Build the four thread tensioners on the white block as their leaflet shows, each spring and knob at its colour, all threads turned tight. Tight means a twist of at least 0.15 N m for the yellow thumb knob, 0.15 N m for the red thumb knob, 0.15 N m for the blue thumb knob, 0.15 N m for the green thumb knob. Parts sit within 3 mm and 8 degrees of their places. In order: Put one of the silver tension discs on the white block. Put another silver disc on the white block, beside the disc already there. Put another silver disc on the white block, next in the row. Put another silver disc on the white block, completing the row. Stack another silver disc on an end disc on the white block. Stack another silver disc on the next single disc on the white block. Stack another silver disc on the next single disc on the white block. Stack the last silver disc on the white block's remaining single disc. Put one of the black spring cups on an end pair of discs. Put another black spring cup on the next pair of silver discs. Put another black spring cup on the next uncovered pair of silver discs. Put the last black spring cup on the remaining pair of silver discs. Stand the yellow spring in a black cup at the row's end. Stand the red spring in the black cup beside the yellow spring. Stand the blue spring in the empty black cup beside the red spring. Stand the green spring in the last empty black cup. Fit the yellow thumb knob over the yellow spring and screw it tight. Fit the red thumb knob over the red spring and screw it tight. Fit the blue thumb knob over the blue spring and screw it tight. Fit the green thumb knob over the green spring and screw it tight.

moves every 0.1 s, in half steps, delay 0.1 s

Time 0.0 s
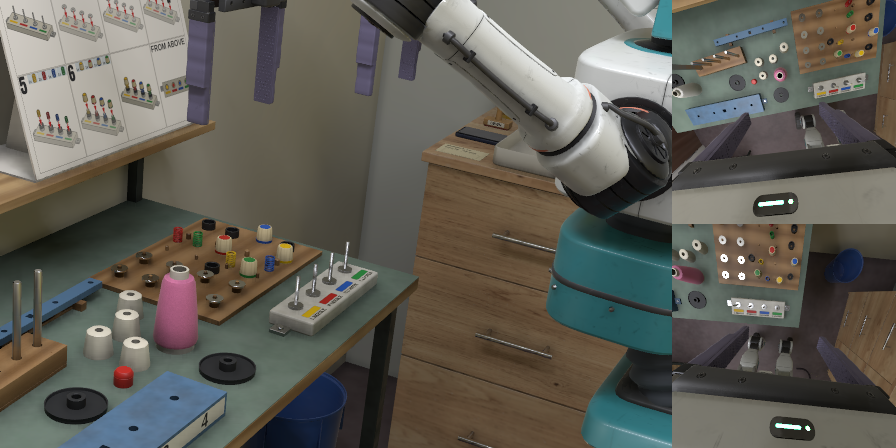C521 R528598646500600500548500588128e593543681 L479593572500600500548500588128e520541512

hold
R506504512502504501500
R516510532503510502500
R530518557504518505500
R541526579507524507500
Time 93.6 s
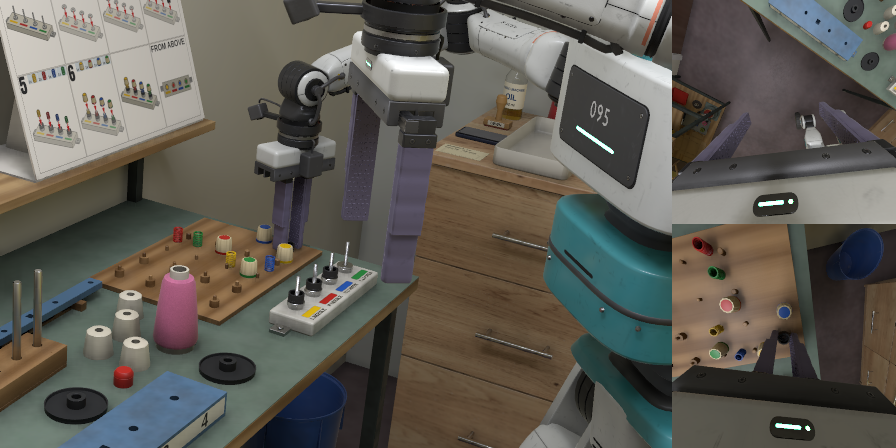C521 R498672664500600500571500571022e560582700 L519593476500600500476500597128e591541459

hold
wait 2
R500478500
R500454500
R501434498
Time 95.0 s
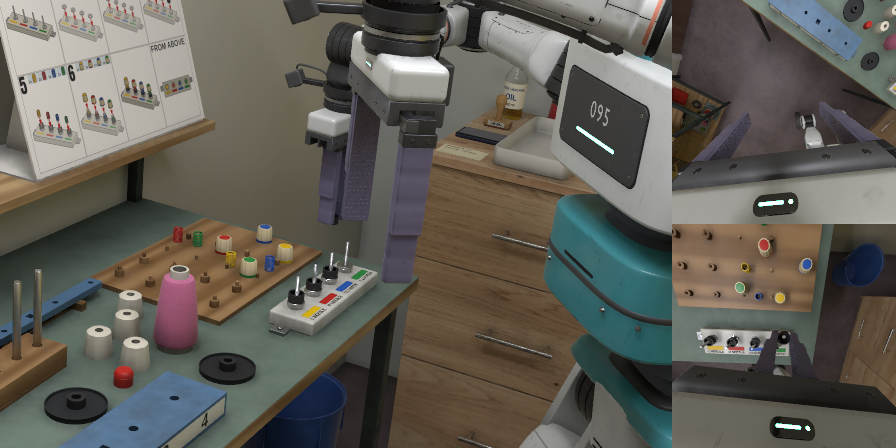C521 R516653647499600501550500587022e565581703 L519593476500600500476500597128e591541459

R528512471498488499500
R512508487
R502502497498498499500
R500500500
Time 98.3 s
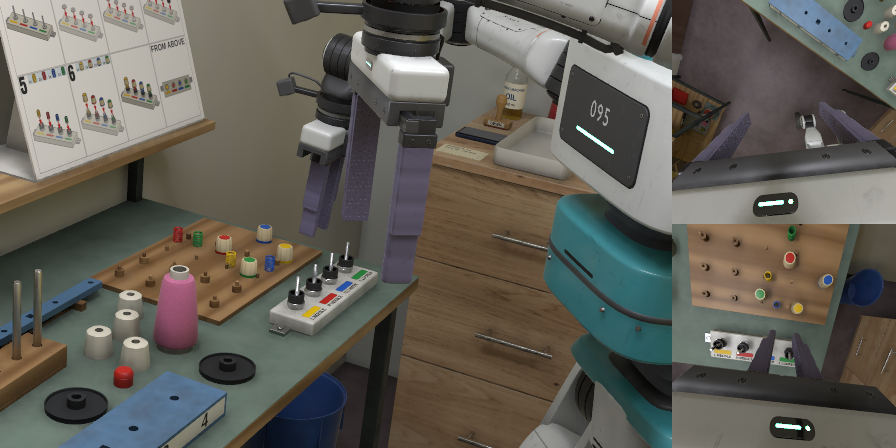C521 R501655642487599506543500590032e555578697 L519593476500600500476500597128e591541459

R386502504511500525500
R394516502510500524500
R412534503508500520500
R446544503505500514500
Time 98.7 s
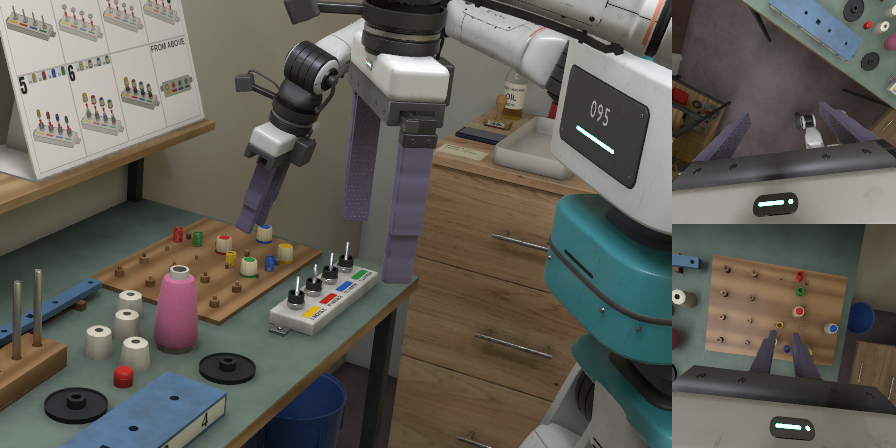C521 R481657643473595513543500590029e547575691 L519593476500600500476500597128e591541459

R482544501
R497528500
hold
hold
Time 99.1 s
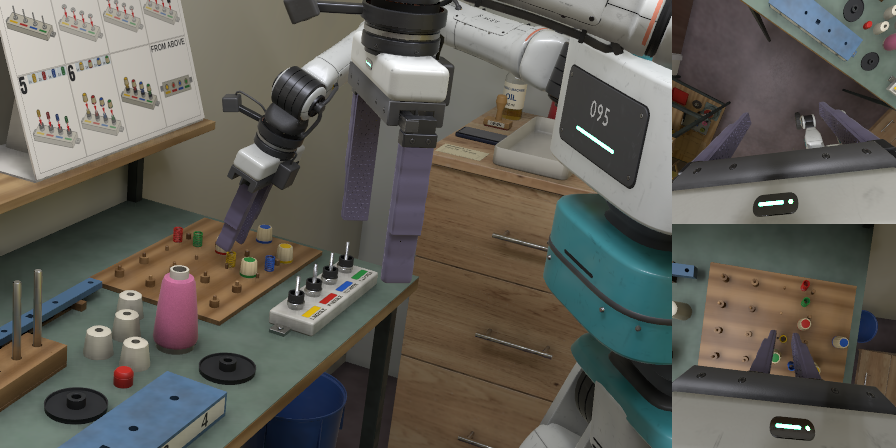C521 R476664643469594515543500590029e543577688 L519593476500600500476500597128e591541459

hold
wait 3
R500512500
R502524501
R502528501
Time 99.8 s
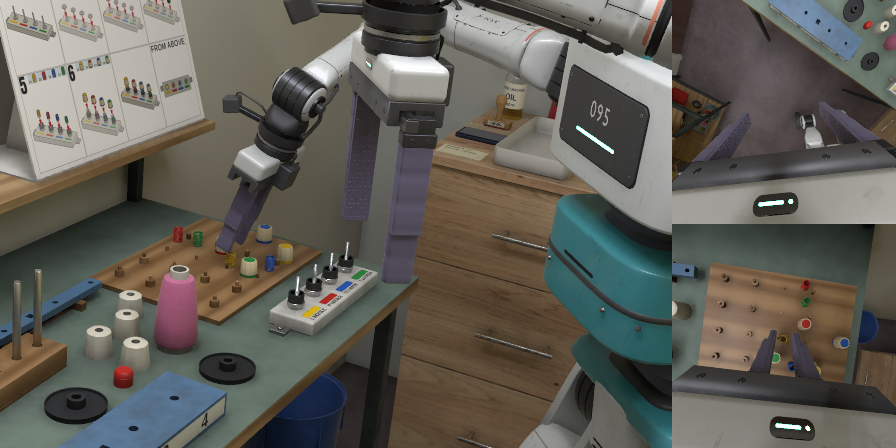C521 R476665643469594514543500590029e543578688 L519593476500600500476500597128e591541459

R500522500
R501512498
R500504500
hold
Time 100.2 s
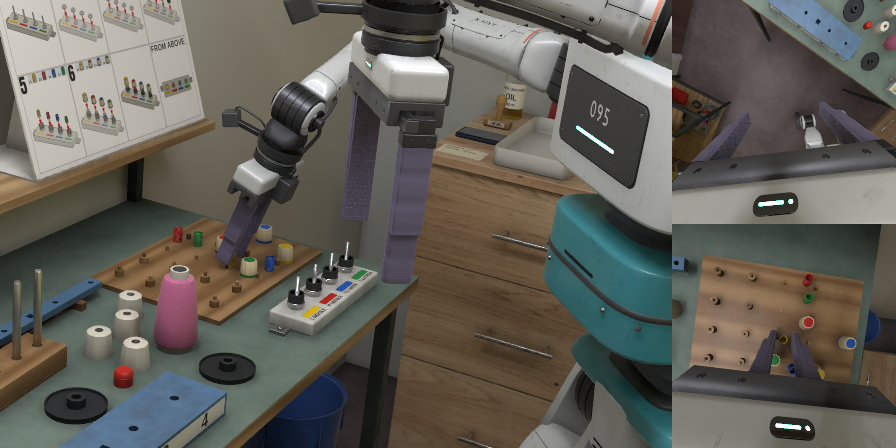C521 R477670643469594515543500590029e542579687 L519593476500600500476500597128e591541459

R500500500500500500471
hold
hold
hold
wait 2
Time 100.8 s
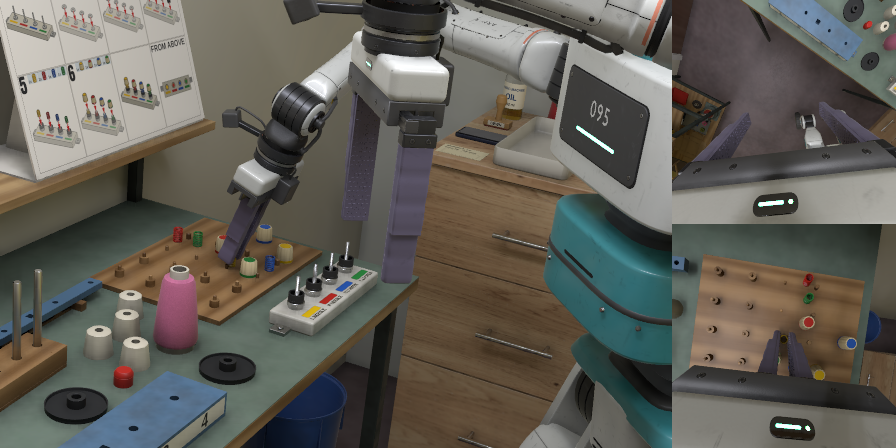C521 R477670643469594514543500590015e542579687 L519593476500600500476500597128e591541459

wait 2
R500476500
R500452500
R501430498e513474509
R506420492
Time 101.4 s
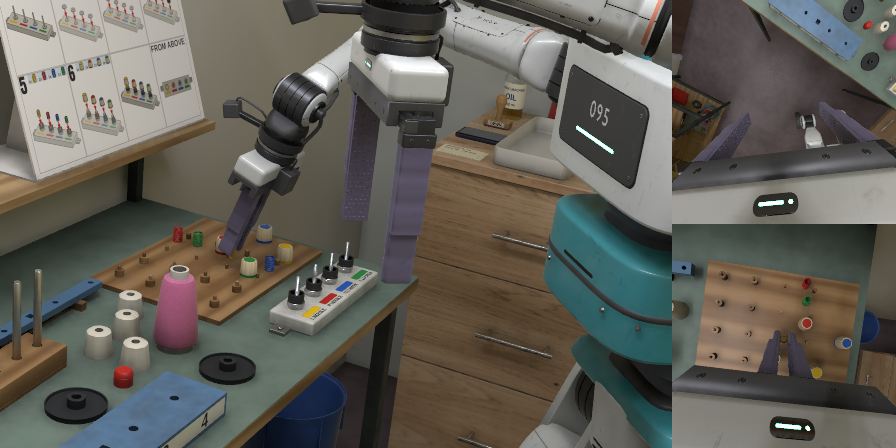C521 R477665643469594514543500590014e543578688 L519593476500600500476500597128e591541459

R522436466
R541460441
R552482424
R556494420
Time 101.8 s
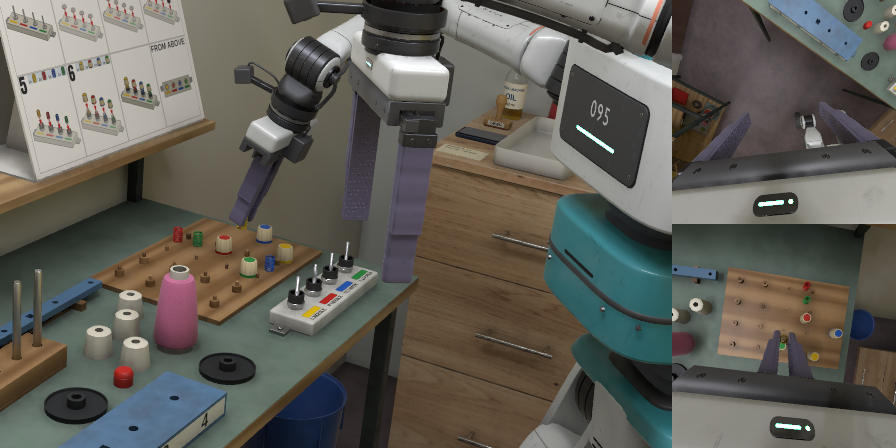C521 R483651634469594515543500590014e542572686 L519593476500600500476500597128e591541459

R557502418e465482457
R557502418
R556500420
R554502423
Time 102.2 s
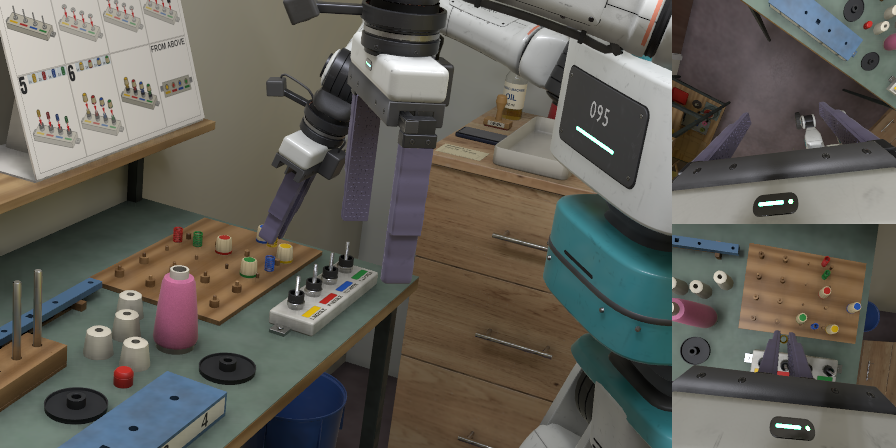C521 R494651619469594515543500590014e536570678 L519593476500600500476500597128e591541460

R540506442
R525510466
R512508484
hold
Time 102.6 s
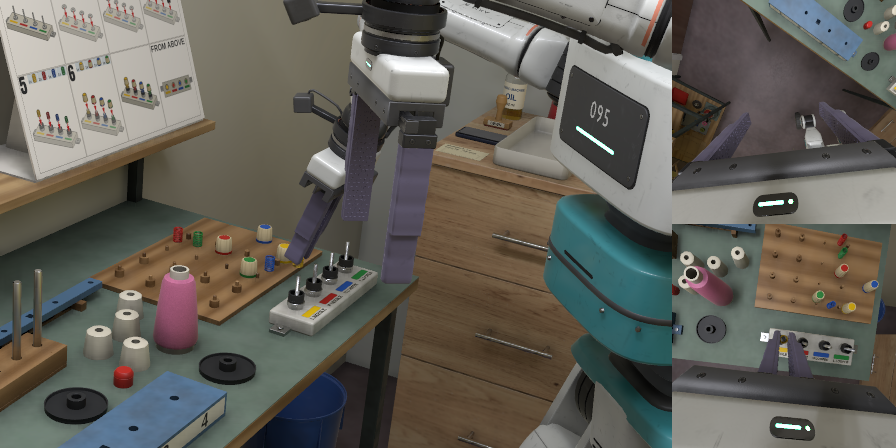C521 R503652606469594515543500590014e529569668 L519593476500600500476500597128e591541460

hold
hold
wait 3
R500508500
R497516500
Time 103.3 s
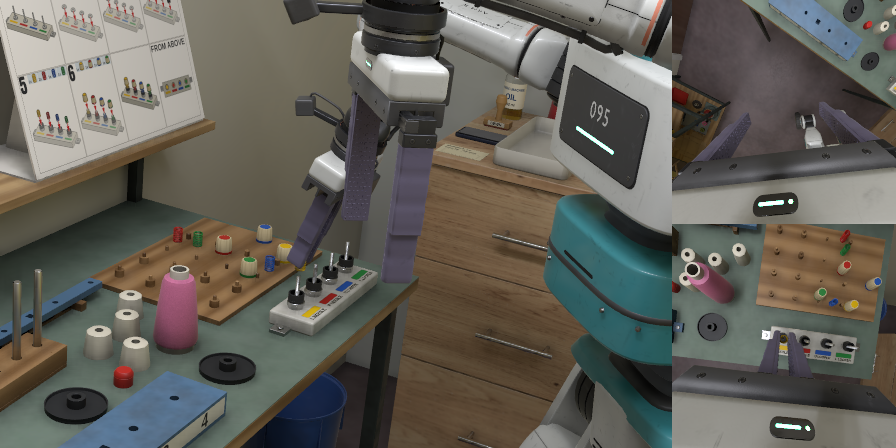C521 R503652605469594515543500590014e529569668 L519593476500600500476500597128e591541459

R498522499
R500524500
R502530501
R502534501e495510494
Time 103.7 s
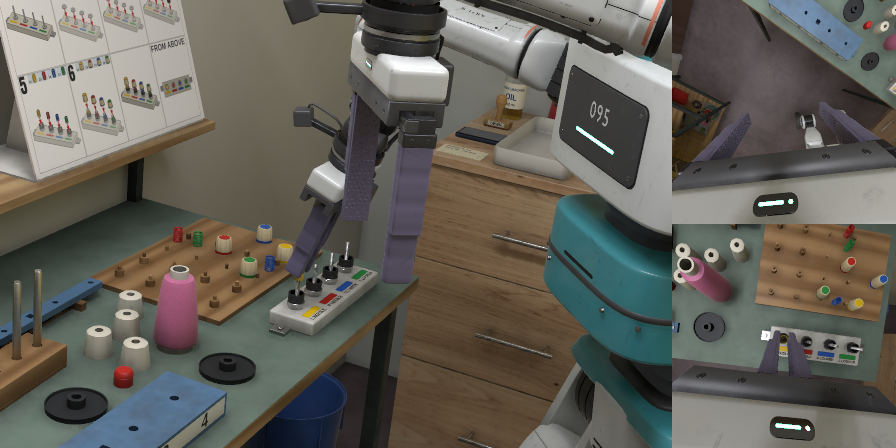C521 R503656605469594515543500590014e528571667 L519593476500600500476500597128e591541459

R500530500
R500522500
R500514500
hold
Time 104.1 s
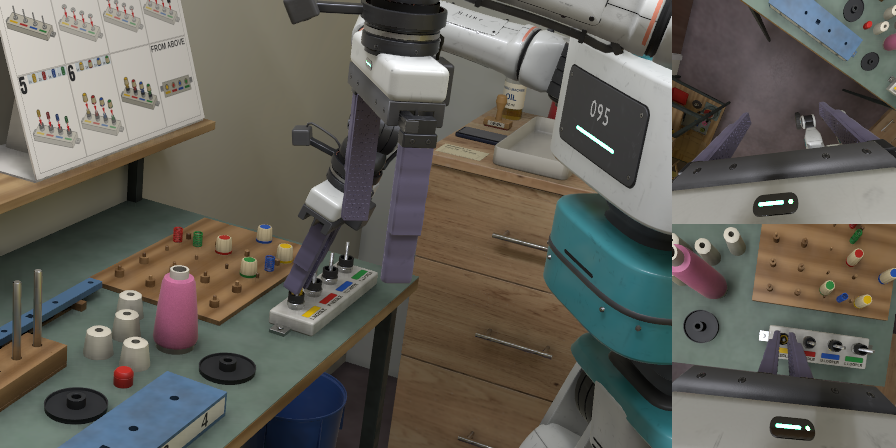C521 R503663605469594515543500590014e527573666 L519593476500600500476500597128e591541459

hold
R500500500500500500510
hold
hold
hold
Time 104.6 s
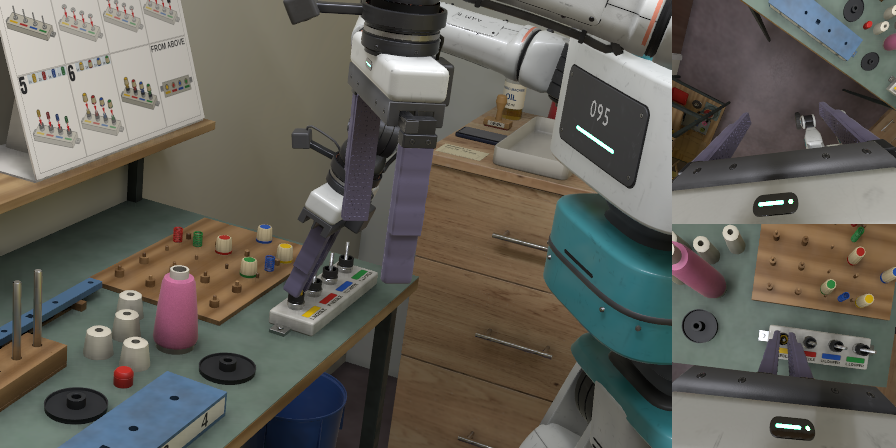C521 R503663605469594515543500590020e527574666 L519593476500600500476500597128e591541459

hold
hold
R500476500
R494454505
R473456530502508501500
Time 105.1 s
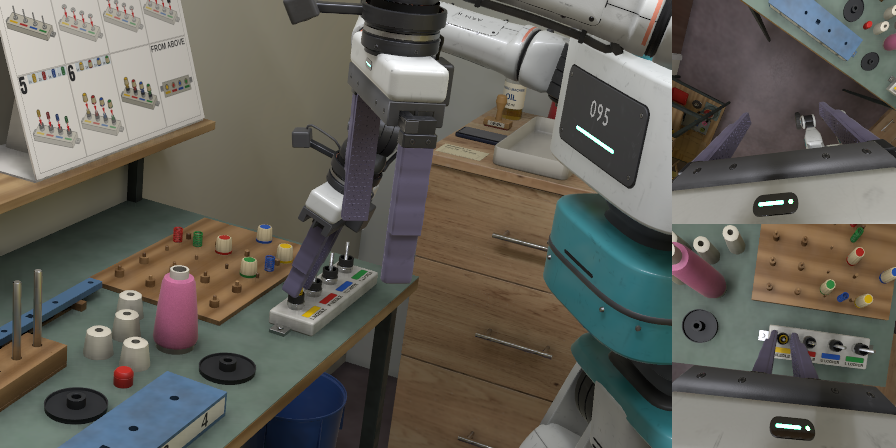C521 R503662605469594515543500590024e527573666 L519593476500600500476500597128e591541459

R450472558502516501500
R437486573500518503500
R434494578502520504500
R432500579502522504500e518502526
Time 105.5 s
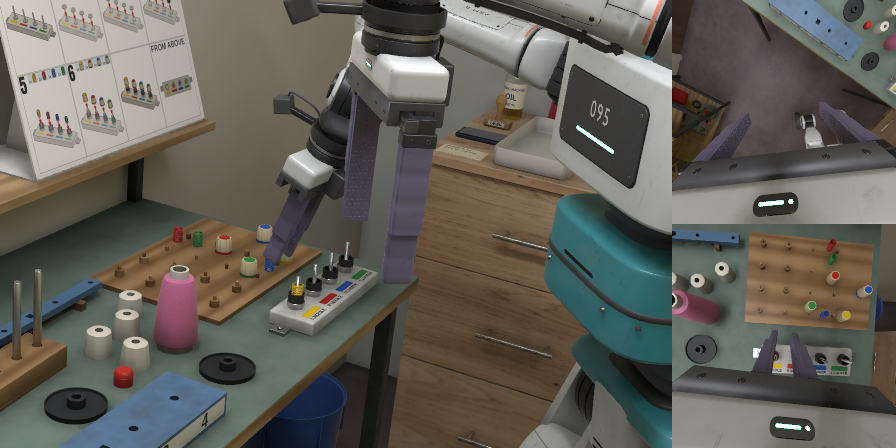C521 R492655618470593518553500585024e533572676 L519593476500600500476500597128e591541459

R432500579503522502503
R432498579503520502500
R432500579502520504500
R432500579504520505500
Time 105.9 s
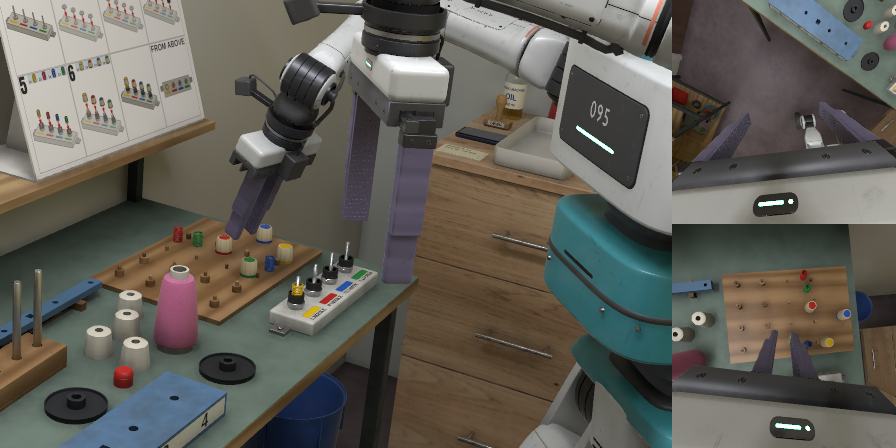C521 R479654633472593524564500577024e536572679 L519593476500600500476500597128e591541459

R432500579505520504500
R432500579503520502500
R434502578502520504500
R441518568504518505500e484508481
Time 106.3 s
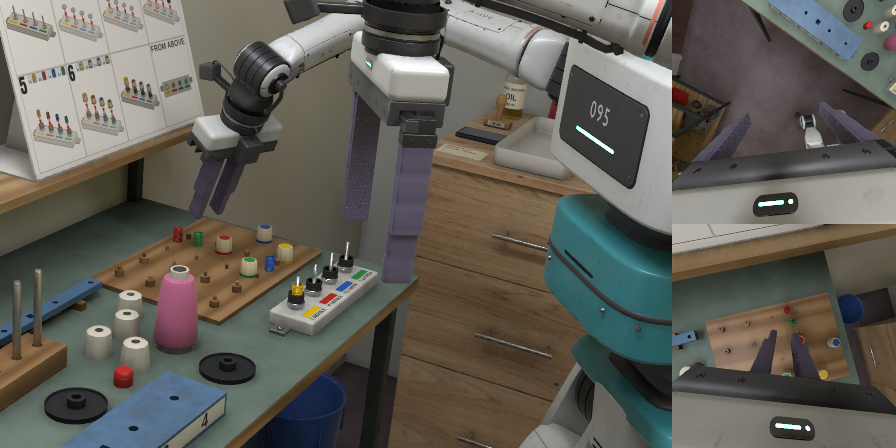C521 R462655653475592531577499564027e535575679 L519593476500600500476500597128e591541459

R451536554502514504500
R472544532502508501500
R490542510
R498526499
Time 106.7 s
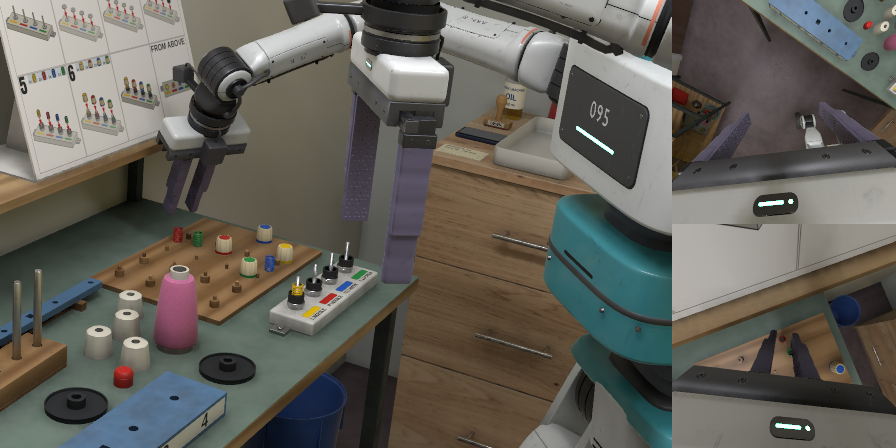C521 R454661663477591534582500557027e532577676 L519593476500600500476500597128e591541459

R500508497500500503500
hold
R500500500
hold
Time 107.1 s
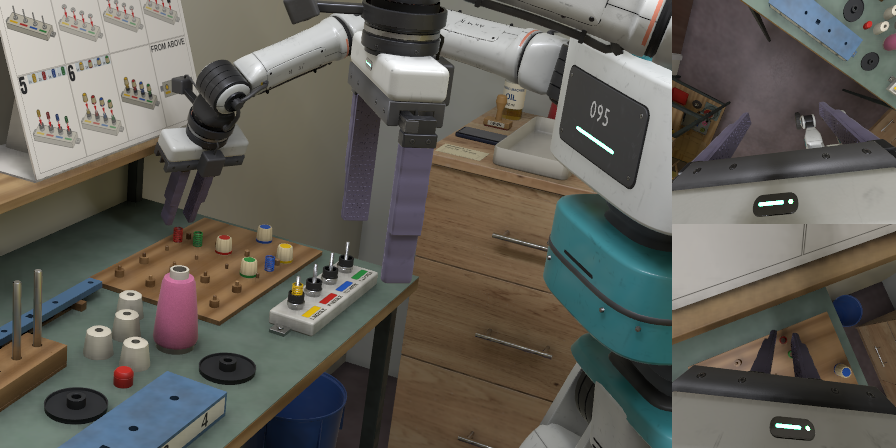C521 R454664663476591535582500557027e532579675 L519593476500600500476500597128e591541459

hold
hold
R501512498
R501524498
R500526500
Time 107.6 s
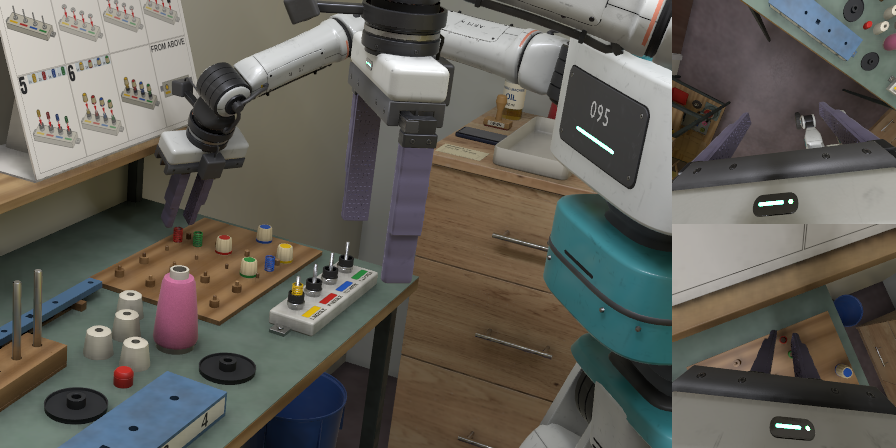C521 R454666663476591534582500557027e532579675 L519593476500600500476500597128e591541459

R500522500
R501512498
hold
R500500500
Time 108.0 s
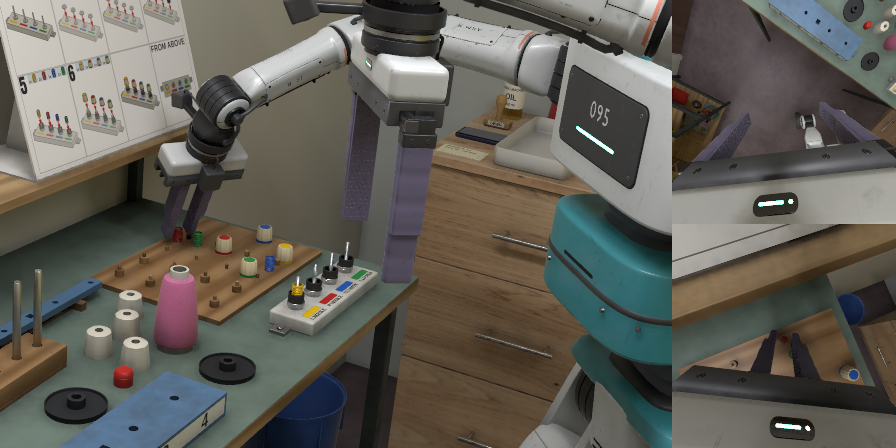C521 R454670663476591535582500557027e531581674 L519593476500600500476500597128e591541459

R500500500500500500473
hold
hold
hold
hold
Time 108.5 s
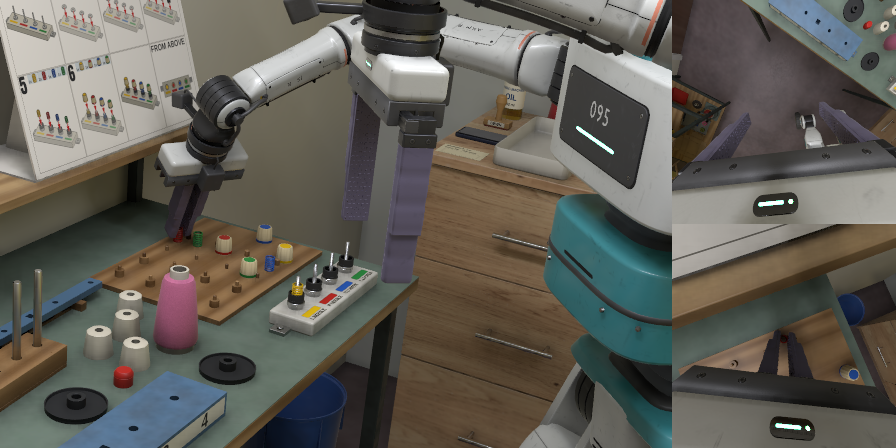C521 R454670663476591535582500557014e531581674 L519593476500600500476500597128e591541459

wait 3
R500476500
R500450500
R503426500
R509418494501498498500
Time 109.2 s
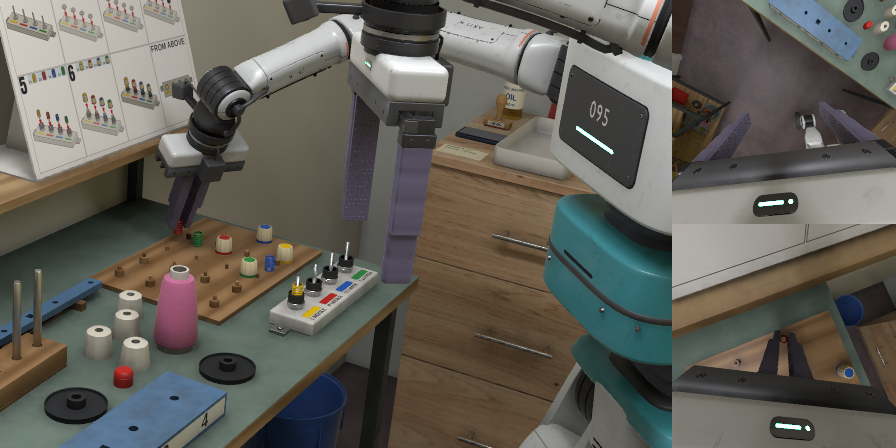C521 R454663663476591534582500557014e533577676 L519593476500600500476500597128e591541459

R533434472501490498500
R560462452500484500500
R575484441500482500500e528482530
R579496436501480498500
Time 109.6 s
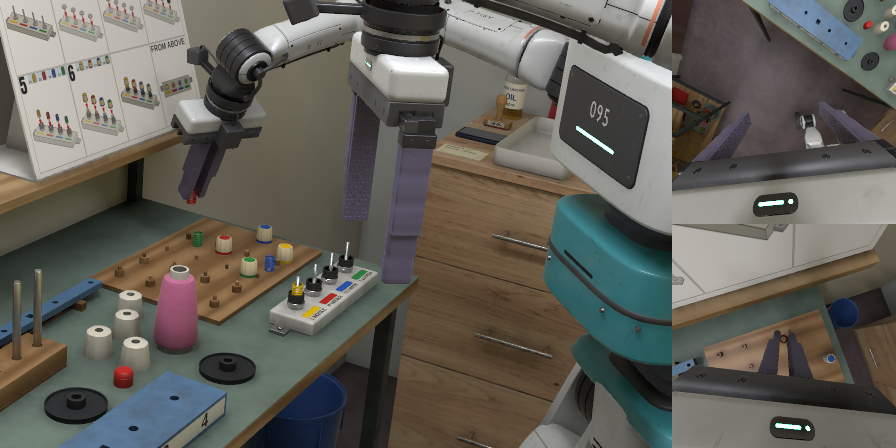C521 R461651657473590533578501563014e537573681 L519593476500600500476500597128e591541459

R580502434500478497500
R581504433500478497500
R581502433498478499500
R581502433498478499500
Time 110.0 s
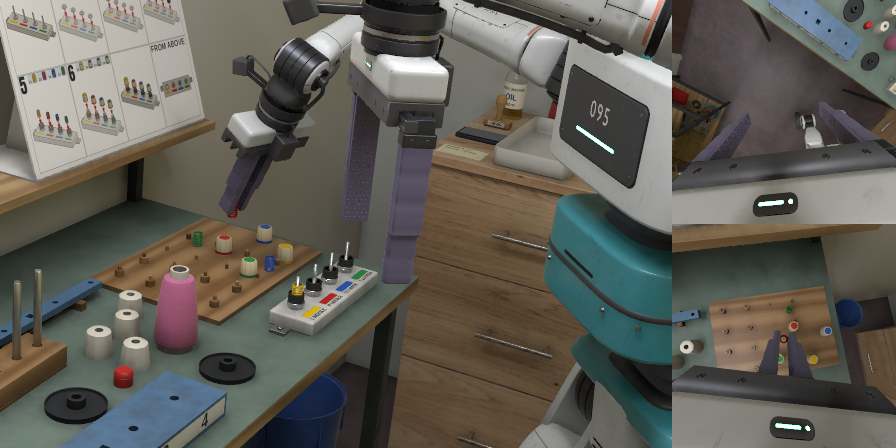C521 R480650641467590528565500576014e541572685 L519593476500600500476500597128e591541459

R581502433500478497500
R581502433501478498500e486488482
R581502433501478498500e480484473
R577504438500480497500
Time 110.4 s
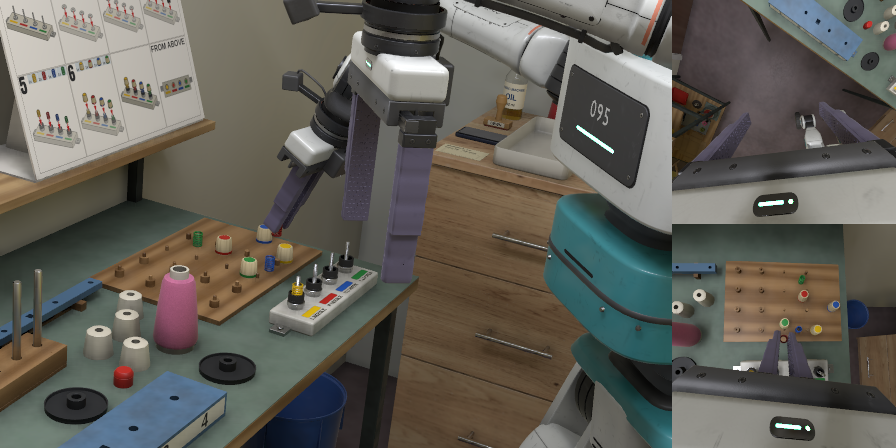C521 R498650627463590522551500586014e538570682 L519593476500600500476500597128e591541459

R558508454500486497500
R536512471498490499500
R516510485
hold
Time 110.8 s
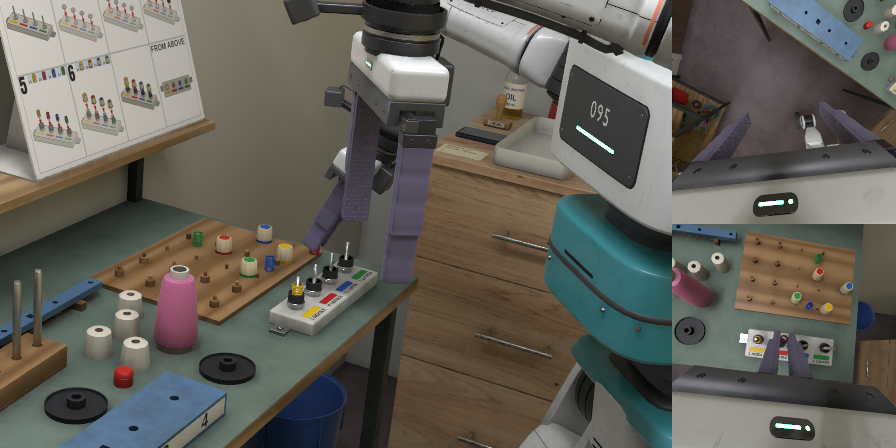C521 R508651618461590518543500590014e535569678 L519593476500600500476500597128e591541459

hold
hold
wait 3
R500508500
R500516500
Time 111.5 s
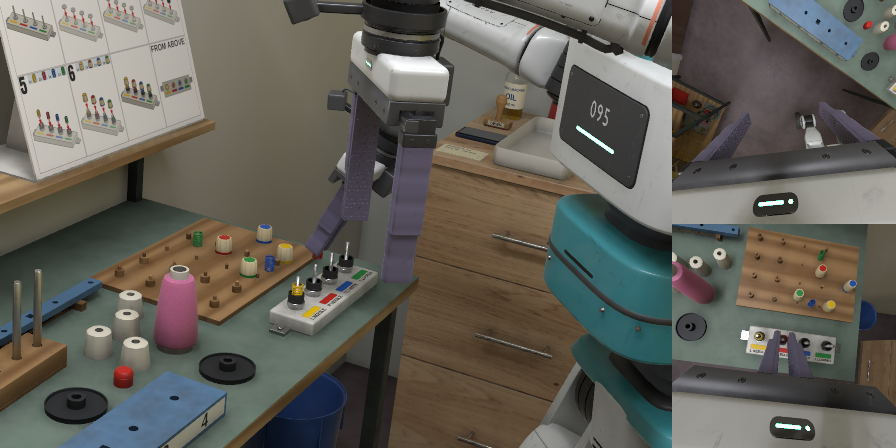C521 R509652617462591518542500591014e535570678 L519593476500600500476500597128e591541459

R500520500
R502524501
R500530500
R500534500
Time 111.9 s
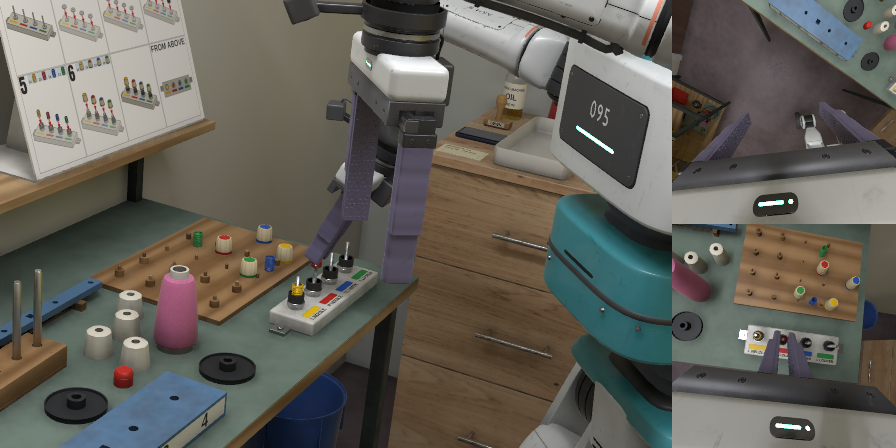C521 R509657618462591518543500590014e534573677 L519593476500600500476500597128e591541459

R500530500
R500522500
R500512500
hold
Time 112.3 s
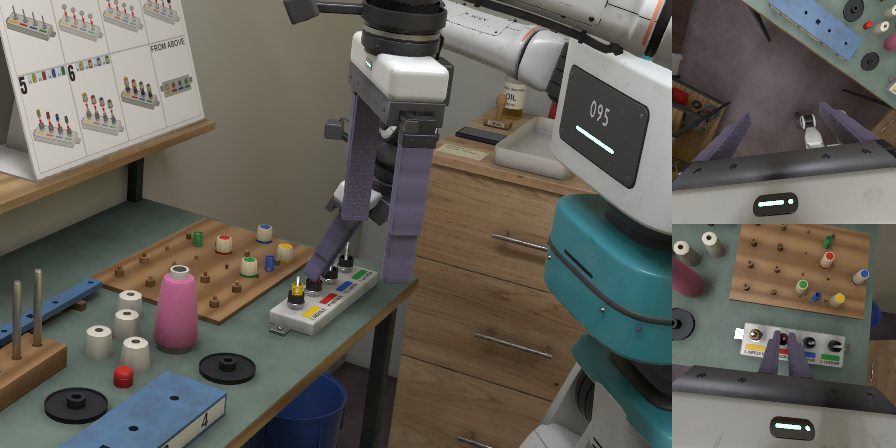C521 R509662618462591518543500591014e533575676 L519593476500600500476500597128e591541459

hold
R500500500
R500500500500500500510
hold
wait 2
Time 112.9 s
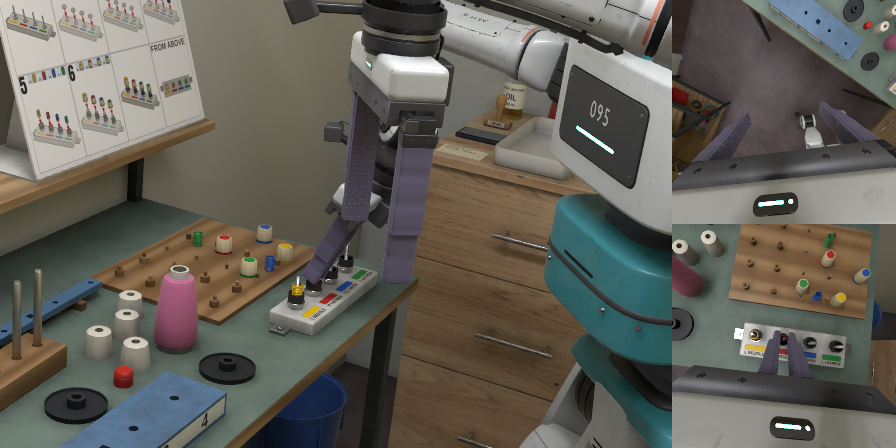C521 R509663618462591518543500591014e533575676 L519593476500600500476500597128e591541459

hold
hold
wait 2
R499474502501498498500
R495452506500494497500
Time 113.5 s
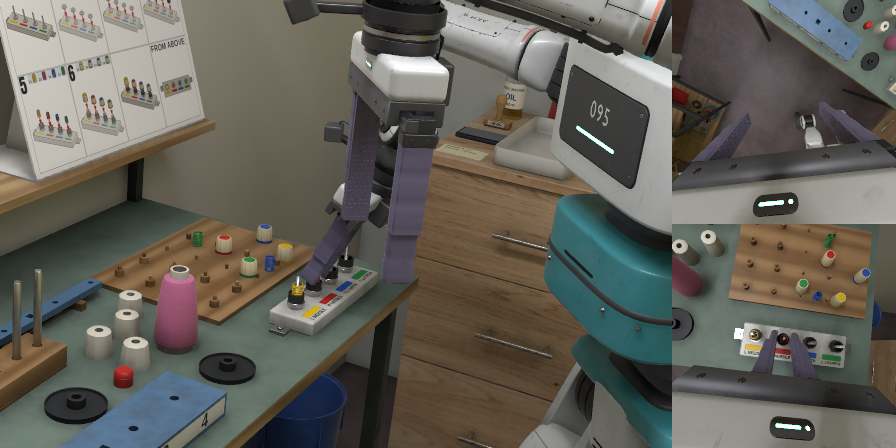C521 R509663618462591518542500591024e533575676 L519593476500600500476500597128e591541459

R481462526497474488500
R467484545493454475500
R460494555494444471503
R459498557497440470500
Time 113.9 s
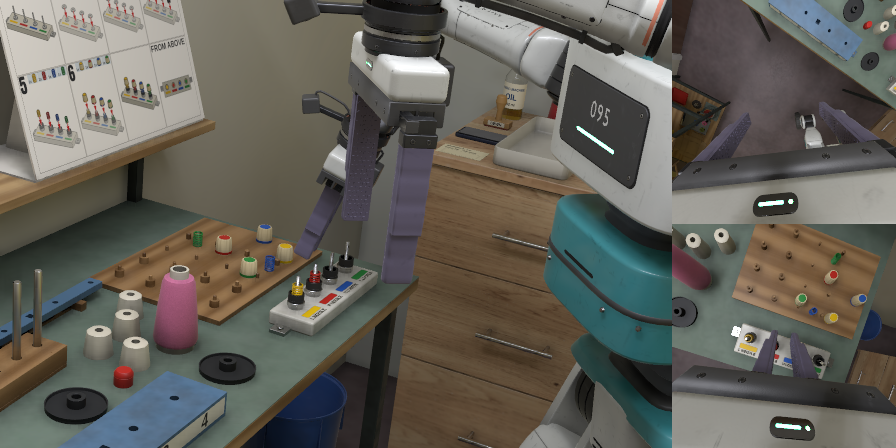C521 R503656626473596505514499599024e547574691 L519593476500600500476500597128e591541459

R459500559500438470500e531502525
R460510562504436471500e503496502
R460528565507436470500
R471544550506452477500
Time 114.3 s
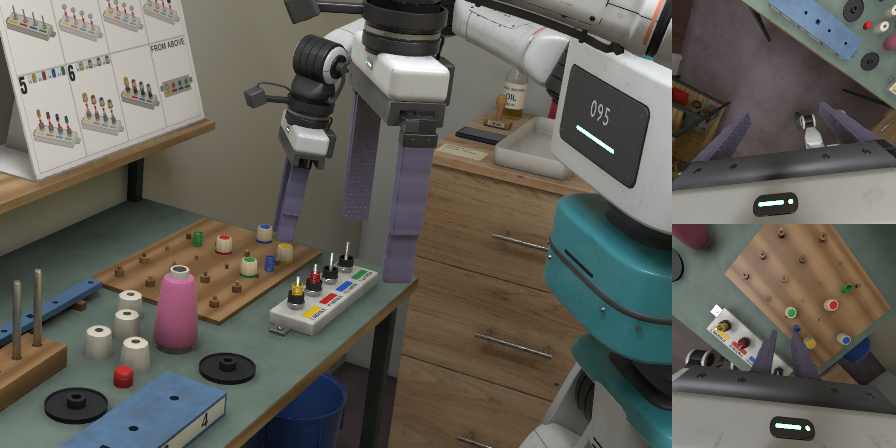C521 R494658639496600498468501595027e549575693 L519593476500600500476500597128e591541459

R484548525504476491500
R497534508
R500514500
R500504500502500501500
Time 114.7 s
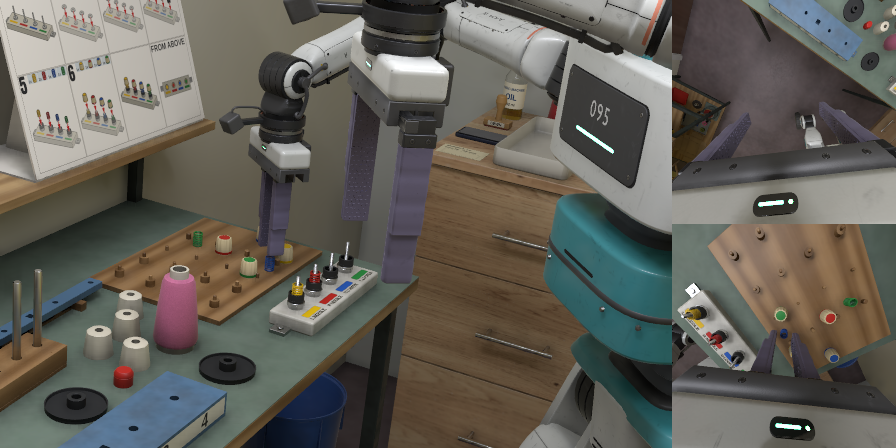C521 R492665643500600499458501591027e546576691 L519593476500600500476500597128e591541459

hold
hold
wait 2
R500510500
R502520501
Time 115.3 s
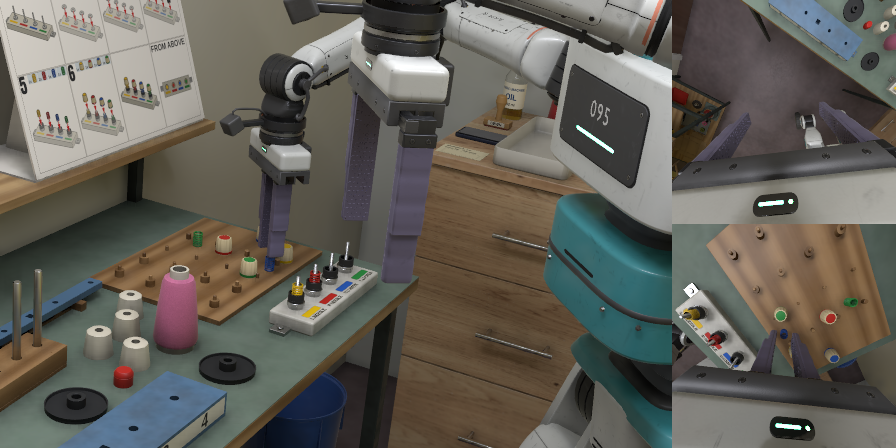C521 R492666643500600500458500591027e546576691 L519593476500600500476500597128e591541459

R502524501
R500520500
R500512500
hold
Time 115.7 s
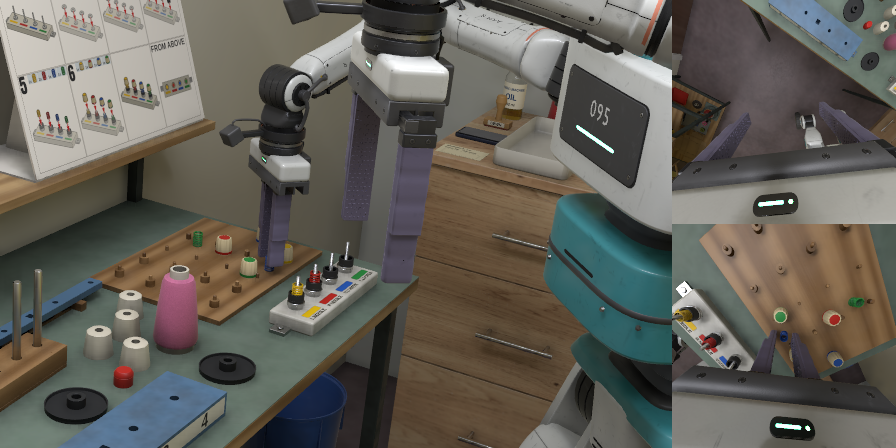C521 R492670643500600500458500591027e545578690 L519593476500600500476500597128e591541459

hold
R500500500500500500473
hold
hold
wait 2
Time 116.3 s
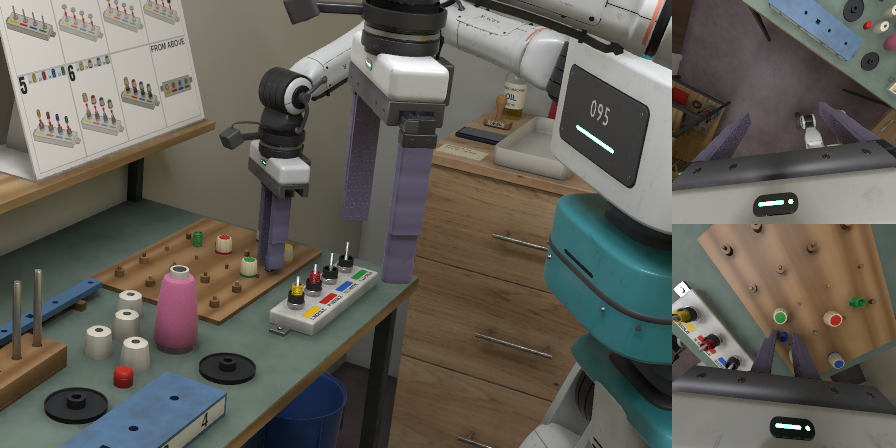C521 R492671643500600500458500591015e545578690 L519593476500600500476500597128e591541459

hold
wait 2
R500474500
R500446500
R504424498500504500500e513474507
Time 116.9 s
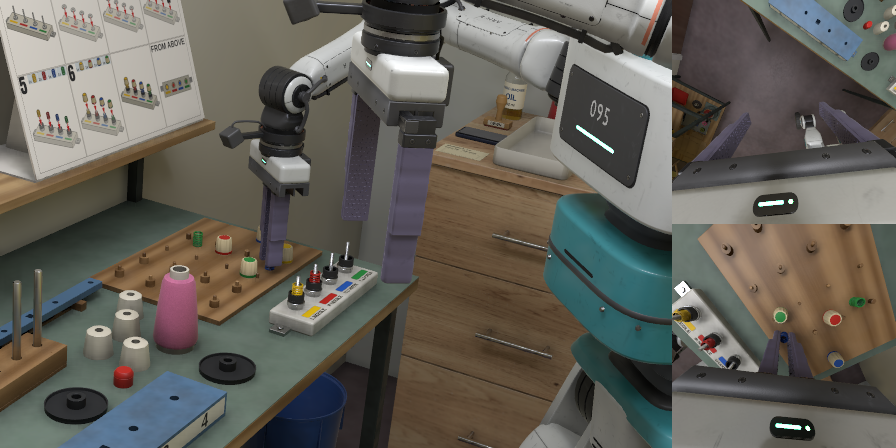C521 R492669643500600500458500591014e545577690 L519593476500600500476500597128e591541459

R513416492500514500500
R542436476501544498500
R571466460501574498500
R582488451500590500500
